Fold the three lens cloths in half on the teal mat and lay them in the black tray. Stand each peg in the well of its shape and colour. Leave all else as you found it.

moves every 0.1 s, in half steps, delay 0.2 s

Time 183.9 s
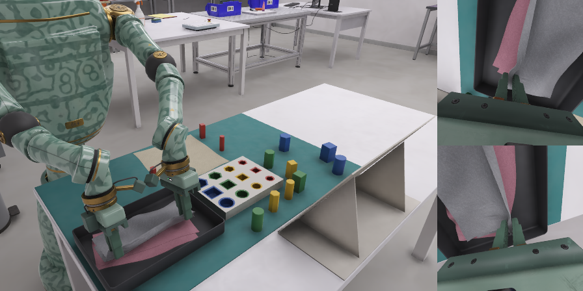C529 R447642384516597482564476427011e379589437 L483642416515597482435523573011e459567493

hold
hold
hold
hold
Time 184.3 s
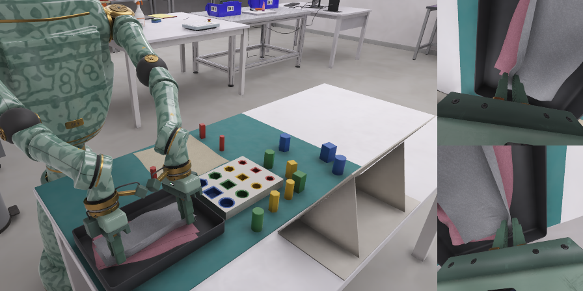C529 R448644383516597482564476427011e381587436 L484644415516597482435524573011e454568490

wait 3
R502498499497500499504 L500500500499500498504
R503498497497500497510 L503498497497500497510
R506498493496500495509 L506498493494500496508
R507498490493500494507 L507496490493500494507
R509496490492500492500 L509496490493500494500
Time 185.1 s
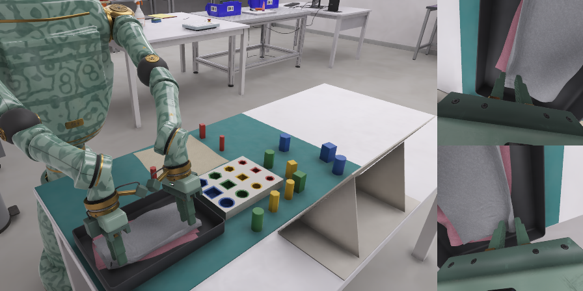C529 R448644382517596480564474428020e380587436 L485644414517597480436526572021e455568491

R510494489492500492504 L510494489492500492504
R512492488492500492500 L510492489492500492500
R512490488492500492500 L512490488492500492500
R510488489493500494500 L511488486492500492500
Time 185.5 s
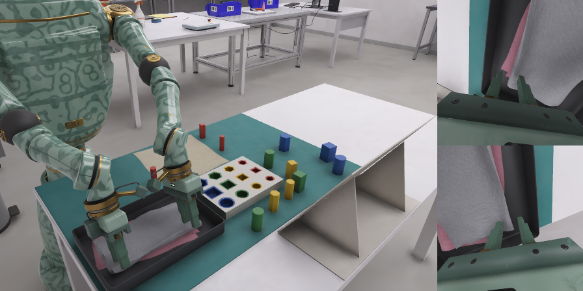C529 R450643380522594475562467429032e380588437 L487643412522594475437533571032e456568491

R509488490493500494500 L510488487493500494500
R507492490494500496500 L507492490494500496500
R504494494497500497500 L505494496
R502488499 L500488500
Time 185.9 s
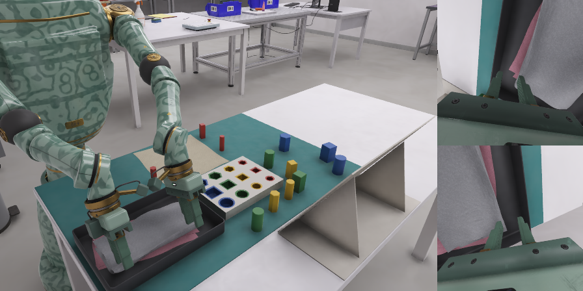C529 R453641377526592471561461431032e380588437 L489641409526592471439539569032e456567491

R495480504501500502503 L495478504503500501503
R491468510505500507500 L493468510506500504500
R490458511508500508500 L490460513508500508504e522468506
R485452515510500509500e495492485 L484454518510500509500
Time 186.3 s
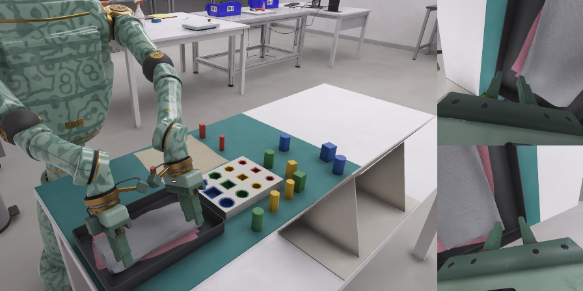C529 R452638377526592471561461431035e380588437 L489638409526592471439539569035e458566492

R481454521510500509504e491496484 L480454524510500509500
R480458524510500509500e493498488 L480456524511500510500
R481462521510500509500 L483460521510500509503
R485470515508500508500 L485472515508500508500
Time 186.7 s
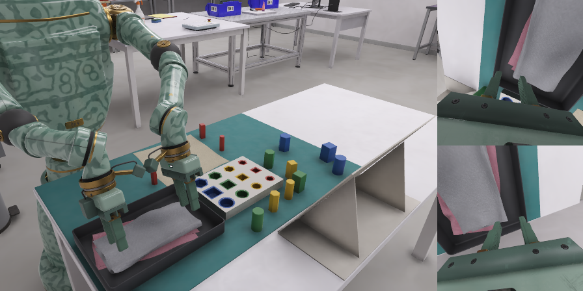C529 R449627381520595477563470429039e379587435 L485628414520596478436529571037e465557495

R491480508504500505500 L490480511504500505500
R496490506 L494490507
hold
R498498501
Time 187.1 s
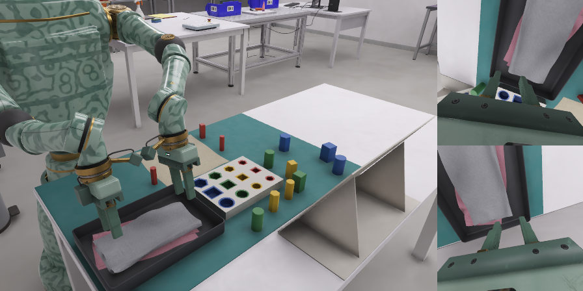C529 R447623384516597481564475428039e379586433 L483623416516597481436525572040e467555496

hold
hold
Re511500515
Re522498530
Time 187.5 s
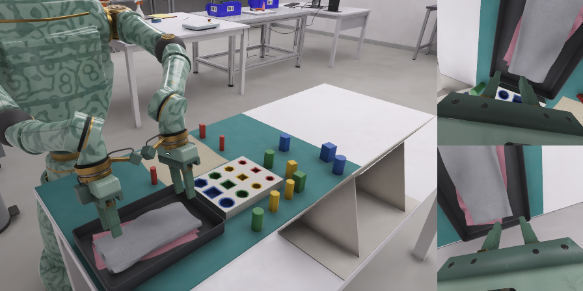C529 R447623384516597481564475428039e379586433 L483623416516597482436524572040e467554496

Re527496536
Re529494535
Re531490536
Re531484535
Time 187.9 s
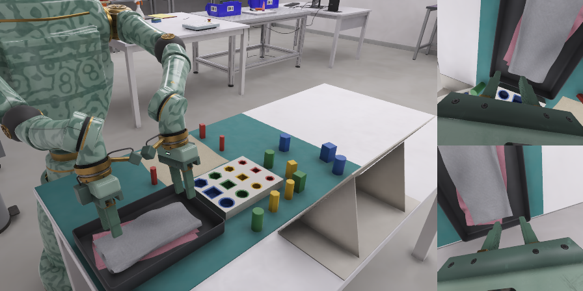C529 R447623384516597482564475427039e382586438 L483623416516597482436524572040e467554496

Re529482531
Re521486523
hold
hold
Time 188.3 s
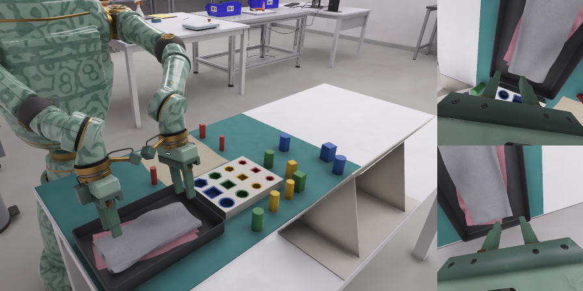C529 R447623384516597482564475427039e388583445 L483623416516597482436524572040e467554496

R501498502500500500500
hold
hold
B500503500
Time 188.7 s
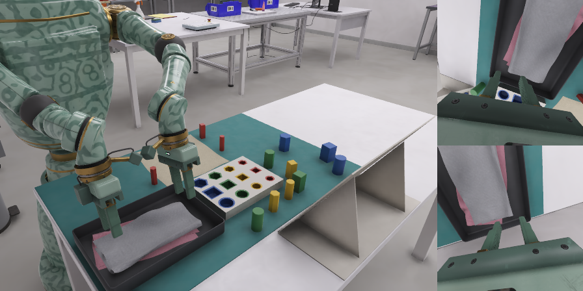C529 R447623384516597481564475427039e389582447 L483623416516597482436524572040e467554496

R498498501 B500511500
B500521499
B499531499
B499540499
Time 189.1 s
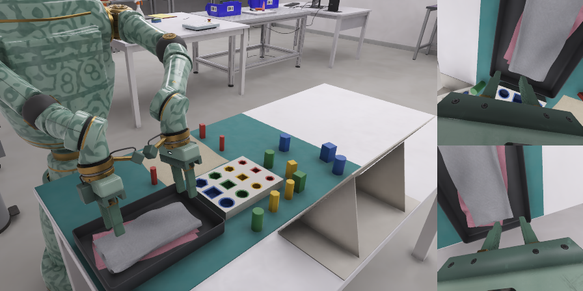C529 R449623387516597482564475427039e393582450 L486623419516597482436524573040e471554499

B500548499
B500554499
B499559498
B499561498
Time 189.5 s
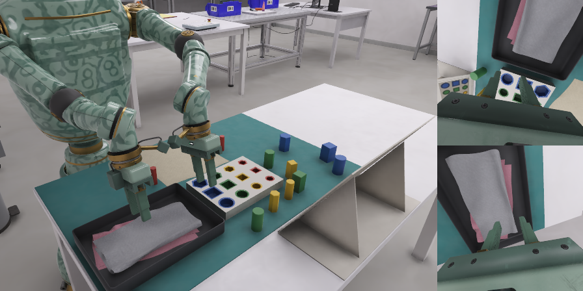C529 R462623398516597482564475427039e403582459 L498623430516597482436525573040e481554509

B499561498
B499559499
B499555499
B500548499
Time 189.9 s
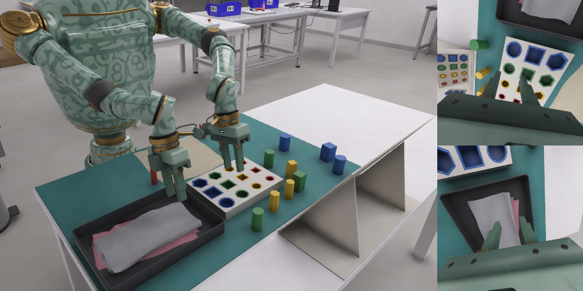C529 R480623415516597481564475427039e421582476 L517623447516597481436525573040e499554525

B500541499
B499532499
B499522499
B500511500
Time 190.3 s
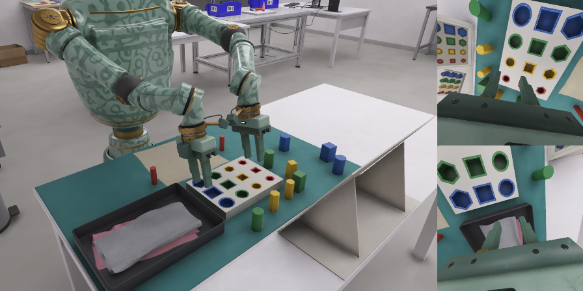C529 R494623428516597481563475427039e436582490 L531623460516597481436524573040e515554539

hold
hold
hold
hold
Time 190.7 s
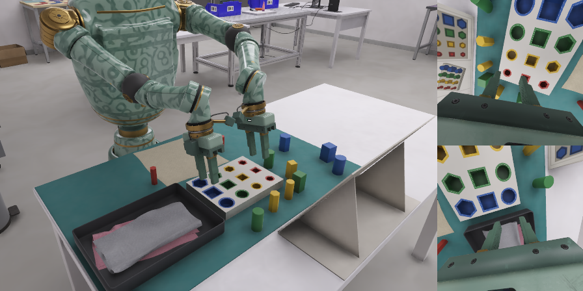C529 R497623430516597481563475427039e440582494 L534623462516597481436524573040e519554543

hold
hold
R488498512501500502503 L489498514501500502500
R475498528503500503504e487532515 L476498530503500503503
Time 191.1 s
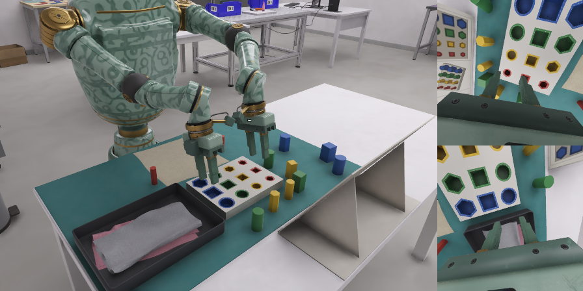C529 R497623431516597481563475427039e440582494 L534623462516597481436524573040e519554543

R462498547506502504500e471552519 L463498549506502504500
R450500559507502506503e460562518 L450498561507502506503
R443500569510502507500e447566508 L442498571510502507500
R444500571510502507500e433562486 L443498573510502507500
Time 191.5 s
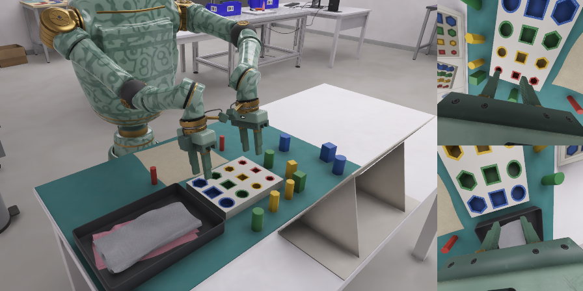C529 R491623437514598484563478426046e437589497 L528623469514598484436521574046e524553547

R464502547e439540466 L462498547507502506500
R487502519e458516455 L484498518
R497502503503500503500e470502452 L497500503
R491502508503500503503e465502450 L493500510503500501503
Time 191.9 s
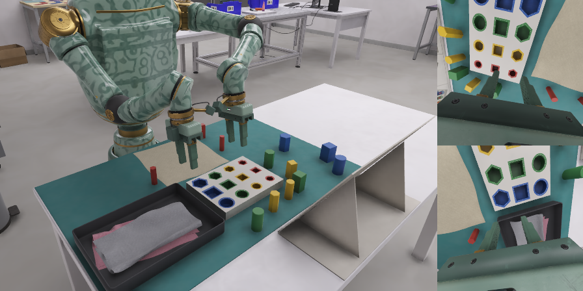C529 R482622449511599487563483424046e425601496 L518623481510599488437516576046e531549555

R468500536506502504500e442510451 L470500537503502503500
R448502565508502503500e415510435 L448504565506502504500
R438506577509502505500e404502426 L441506574507502506500
R432512580510502507500e414496437 L443510573507502506500
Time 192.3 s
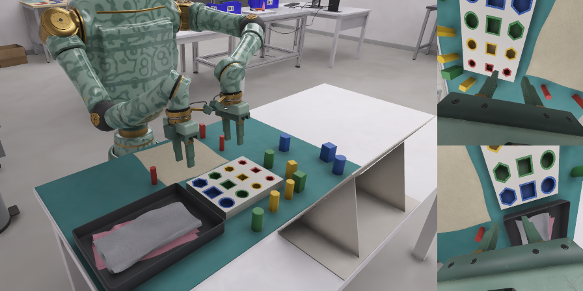C529 R478623454508599489563486423049e416602486 L514623486508599490437513577049e532548556

R433514577510502507500e426496456 L444512571507502506500
R435516576509502505500e439500475 L444516571507502506500
R439524575509502505500e447510493 L445524568509502505500
R445532568510502507500 L449532562509502505500
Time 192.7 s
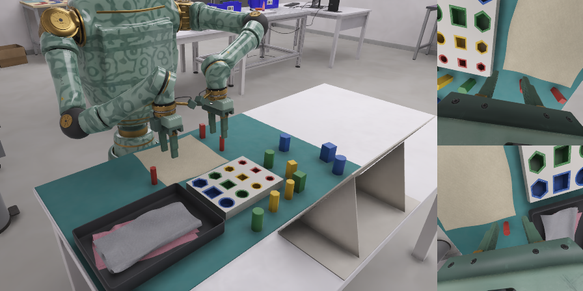C529 R464625470505600493562492422049e398603474 L502626501505600494438508578049e535547562

R452544556507502506500 L457544552507502506500
R462548543506502504500 L466548541504502505500
R473540529 L475540528503502503500
R486526517503500503500 L484526518
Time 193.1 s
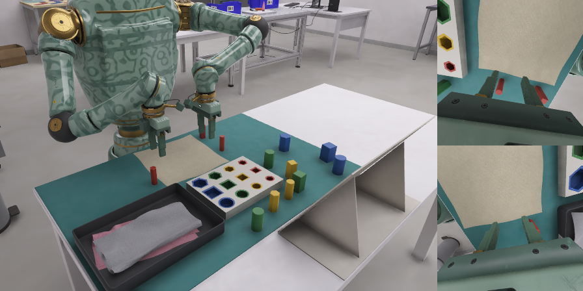C529 R453633483501600498561498421049e388607475 L492633513501600498439502579049e536550564

R492514508 L492514508
L497504503
hold
hold
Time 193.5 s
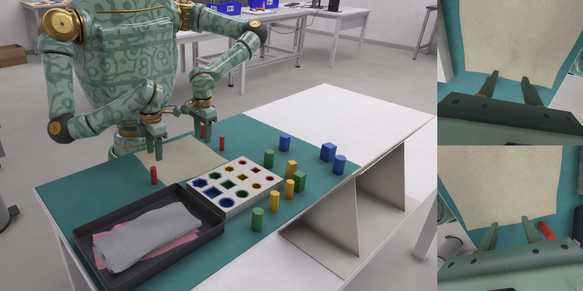C529 R451638486500600500561500421049e384611481 L489639516500600500439501579049e536555564

R499518503 L500518500
R499534503 L501536502
R499540503 L500540504
R498534501 L499534503500500500500
R499524503 L498524501
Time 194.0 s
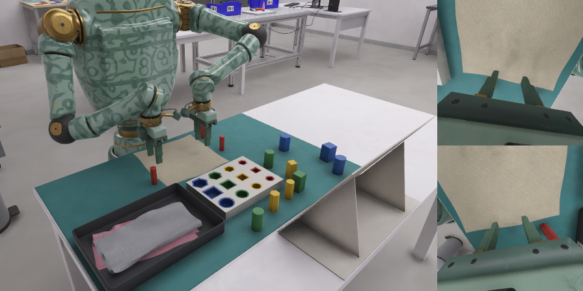C529 R451642487500600501561501421049e383613485 L489642517500600500439500579049e535558563

R498514501e495504509 L500514500
R498512501 L501512502
R500512500 L501514502
R501510502 L500512500
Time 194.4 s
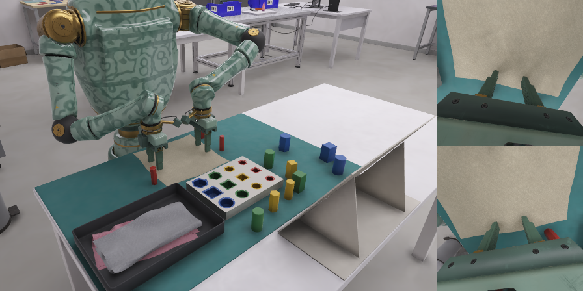C529 R450648487500600500561500421049e382616490 L489648517500600500439500579049e534561563

R500508500 L500508500
R498506501500500500497 L500506500500500500497
L500506500500500500496
hold
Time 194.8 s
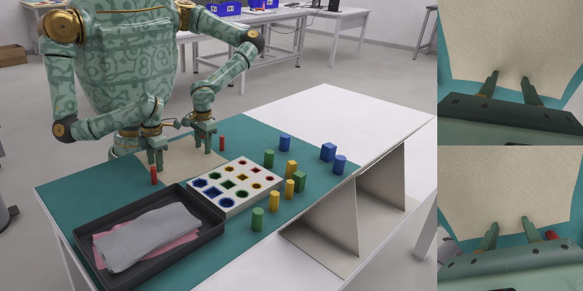C529 R450650487500600500561500421049e381617492 L489650517500600500439500579049e534563563

hold
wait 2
R500506500500500500496 L500506500500500500497
hold
hold
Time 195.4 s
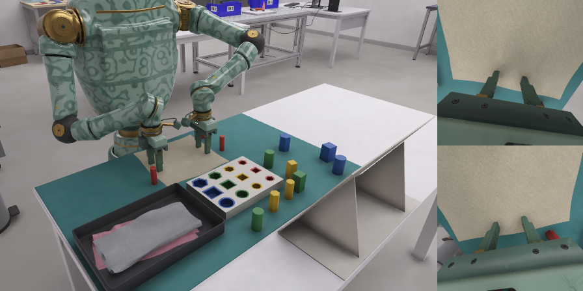C529 R450650487500600500561500421047e381617492 L489650517500600500439500579046e534563563

hold
R500506500500500500495 L500506500498500501494
hold
L500506500500500500500
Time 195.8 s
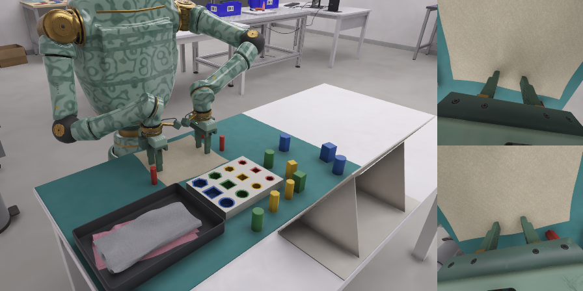C529 R450650487500600500561500421040e381617492 L489650517500600500439500579040e534563563

hold
hold
hold
R500500500 L500500500
hold
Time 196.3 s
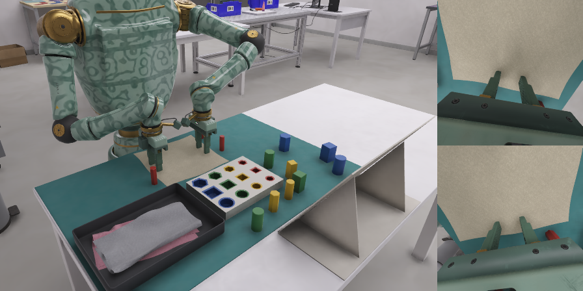C529 R450650487500600500561499421040e382617492 L489650517500600500439500580040e534563563

hold
R500500500 L500500500
hold
hold
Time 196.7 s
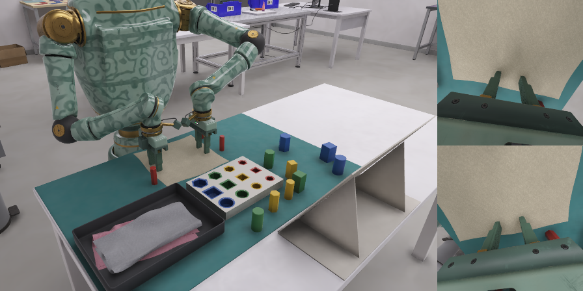C529 R450650487500600500561500421039e381617492 L489650517500600500439500580039e534563563

R500502500 L500502500
R500504500501500502500 L500504500503500501500
R500506500 L500506500
R500508500 L500508500
R500508500502500499494 L500508500500500500495
hold
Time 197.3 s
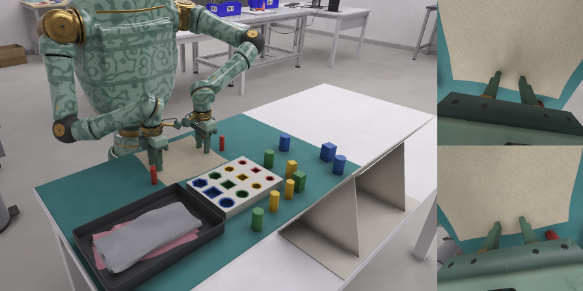C529 R450650487500600500561500421039e382617492 L489650517500600501439499579038e534563563

hold
hold
R499508503501500502495 L499508503501500502495
hold
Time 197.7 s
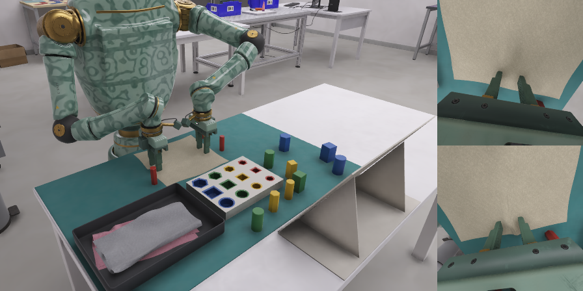C529 R451650486500600500561500421034e382617492 L489650517500600500439500579034e534563563

R499508503503500501494 L499508503501500502494
hold
R497508503501500502494 L497508503503500501494
hold
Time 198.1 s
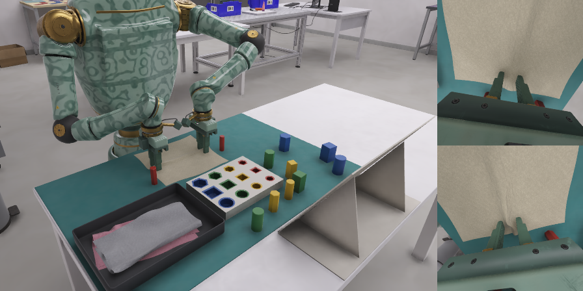C529 R451650486500600500561500421026e382617492 L489650517500600500439500579027e534563563

R496508502503500501494 L497508503501500502494
hold
R498508501500500500494 L497508503501500502494
hold
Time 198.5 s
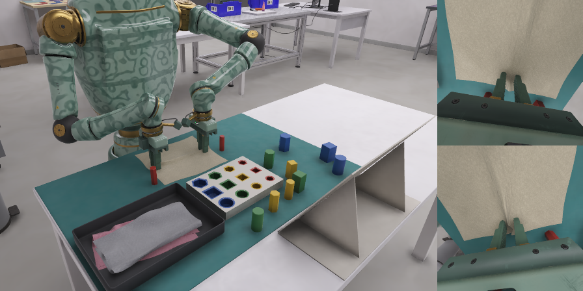C529 R451650486500600500561500421017e382617492 L489650516500600500439500579018e534563563

R497506503503500501494 L500506504503502501493
R498506501
L500506504500500500495
L500506504500500500495
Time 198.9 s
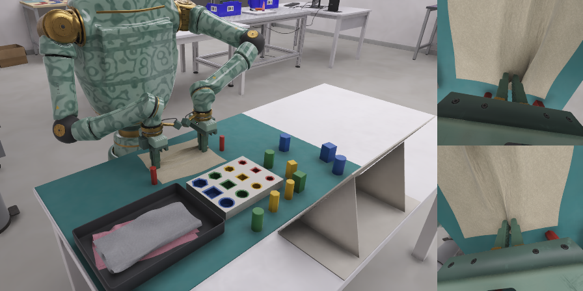C529 R451650487500600500561500421006e382617492 L489650516500600501440499580009e534563563

R498504501 L502504504
hold
hold
hold
R496496500498500501500 L502496504
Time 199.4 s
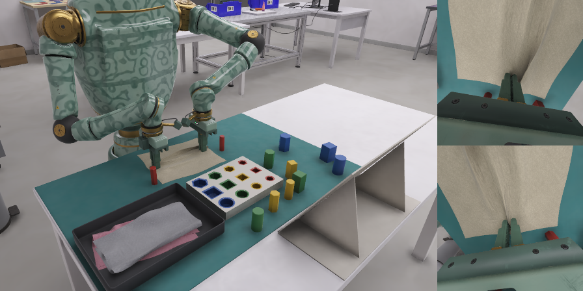C529 R451650487500600501561500421005e382617492 L489650517500600500440500580002e534563563

R496484500 L502484504499500498500
R500468500497500499495 L501468502
R500456500497500497500 L500456500497500497500
R499450498497500497500 L496448502496500495500
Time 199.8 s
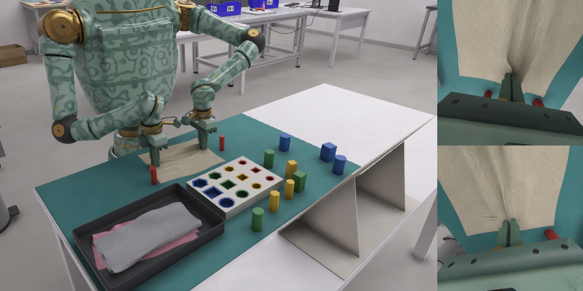C529 R450647487500600500561500421004e382616490 L489648517500600500439500580002e534562564

R499448498496500495500 L496446502496498495500
R499446498494498496500 L495446504496498495500
R499446498494496496500 L492446506494496496500
R497446499494496496500 L492446506493496494500
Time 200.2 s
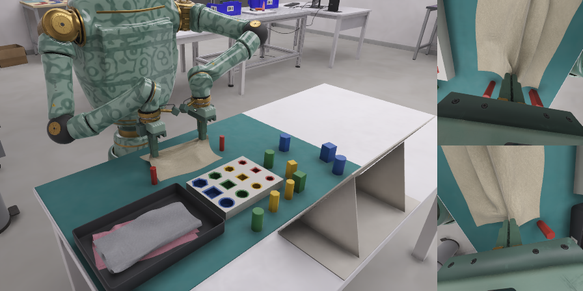C529 R450637486503600496561495421002e383612482 L489637517503600496439505579002e536555564

R494448501495496493500 L488448507495496493500
R488450503495496493500 L482452510495496493500
R481456506494496496500 L477456512495496493500
R474462509495496498500 L473462514496496495500
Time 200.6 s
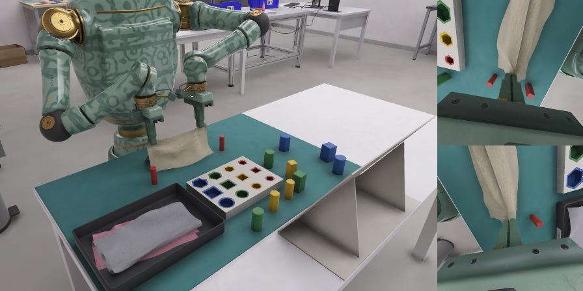C529 R450625486508599491563489423002e384604472 L487625518507599492437511577002e537546564

R470470511497496497500 L471470513497496497500
R476478510497496497500 L478478510497496497500
R484486507 L485486506497498497500
L493494503
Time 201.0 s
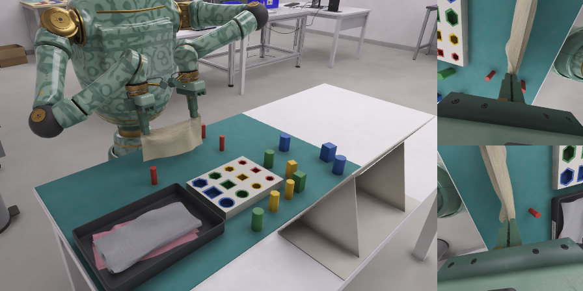C529 R444618488511599488565484426002e382597464 L481618521511599488435516574002e535539561

R498498501500500500500 L496498502
hold
hold
hold
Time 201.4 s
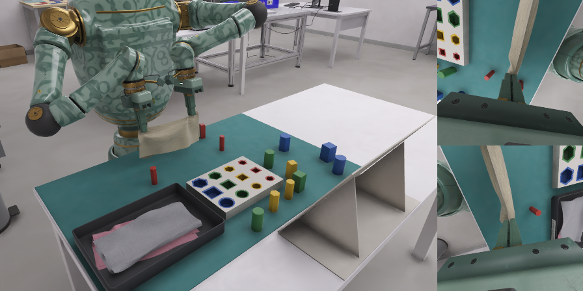C529 R443617489511599487565483426002e382595462 L480617521512598487435518574002e533537559

hold
hold
hold
hold
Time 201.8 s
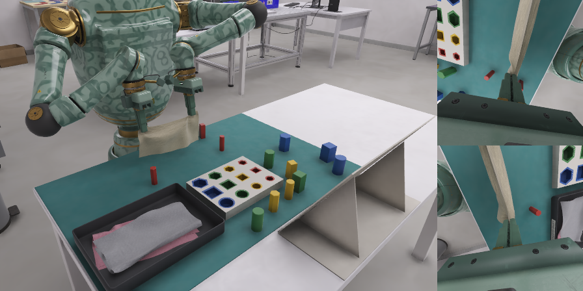C529 R443617489511599487565483426002e382595462 L480617521512598487435517574002e533537559

hold
hold
hold
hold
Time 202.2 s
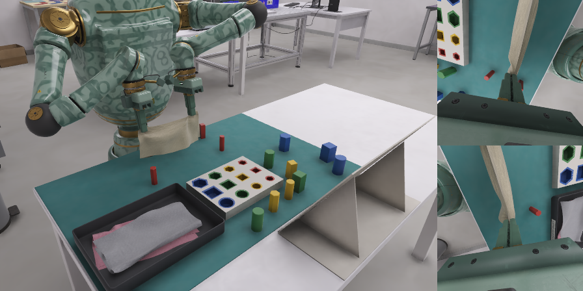C529 R443617489511599487565483426002e382595462 L480617521512598487435517574002e533537559

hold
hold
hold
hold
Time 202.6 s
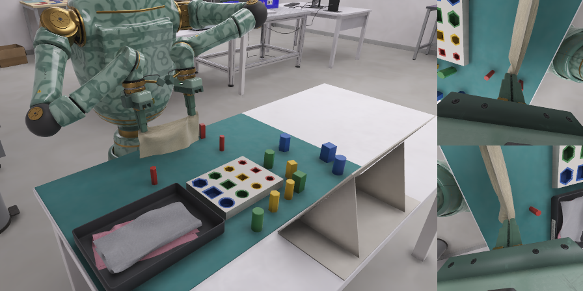C529 R443617489511599487565483426002e382595462 L480617521512598487435517574002e533537559

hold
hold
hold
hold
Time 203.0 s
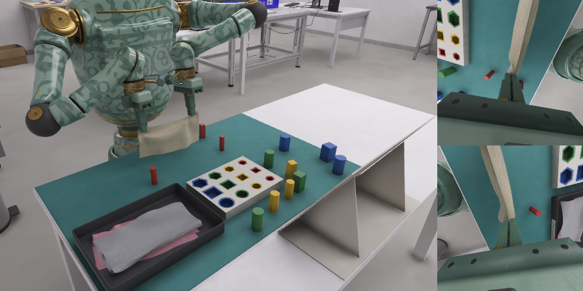C529 R443617489511599487565483426002e382595462 L480617521512598487435517574002e533537559

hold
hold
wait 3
B500498500
B500492500
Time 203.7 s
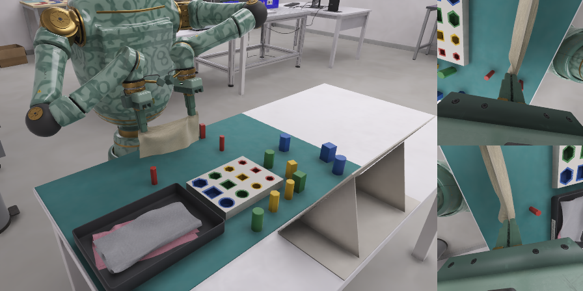C529 R443617489511599487565483426002e382595462 L480617521512598487435517574002e533537559

B500483500
B500474500
B500465500
B500457500
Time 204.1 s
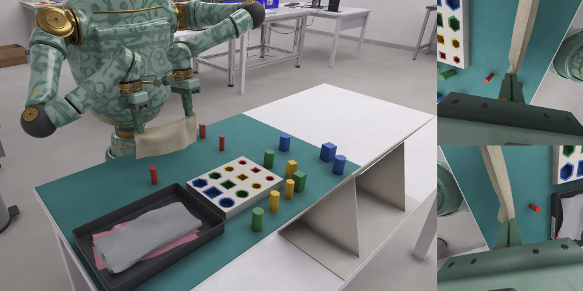C529 R439617486511599487565483426002e379595460 L476617518511598487435517574002e531537557

B501451500
B501447500
B500444500
B500442500
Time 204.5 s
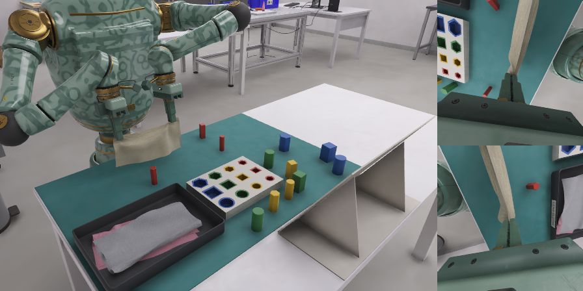C529 R425617473511599487565483426002e366595448 L462617505512598487435517574002e518537545

B501442500
B501444500
B500448500
B500454500
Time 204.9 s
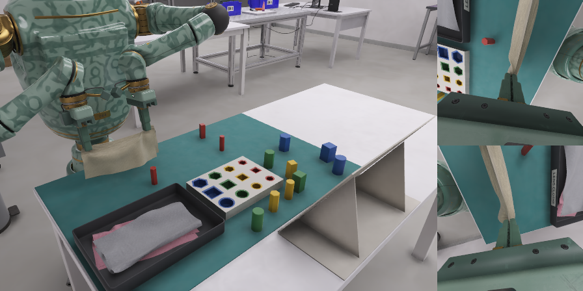C529 R407617456511599487565483426002e348595432 L444616489512598487435517574002e500537529

B500461500
B500468500
B500477500
B500487500
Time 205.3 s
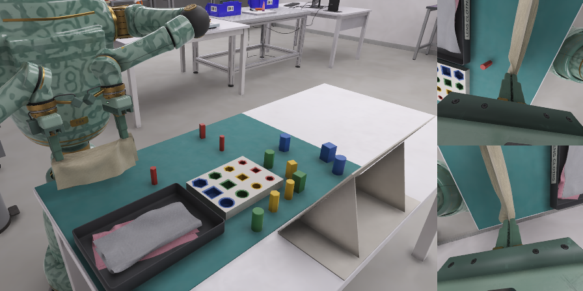C529 R393617444511599487565483426002e333595419 L430617477512598487435517574002e485537516

hold
hold
hold
hold
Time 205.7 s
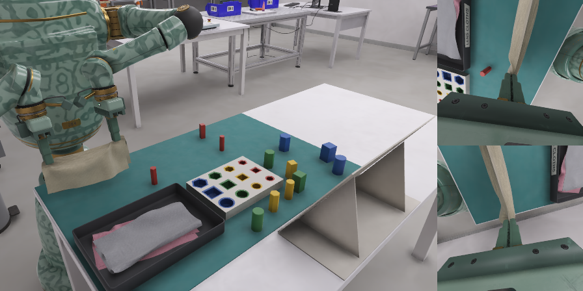C529 R389617441511599487565483426002e328595414 L426617474512598487435517574002e480537511

hold
hold
hold
hold
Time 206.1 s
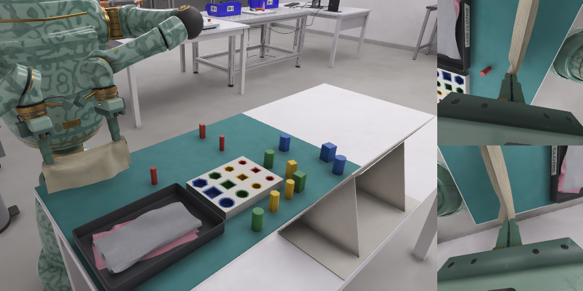C529 R389617441511599487565483426002e328595414 L426617474512598487435517574002e480537511

hold
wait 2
R500504500 L500506500
R502512499 L502512499
R503520497 L503520497
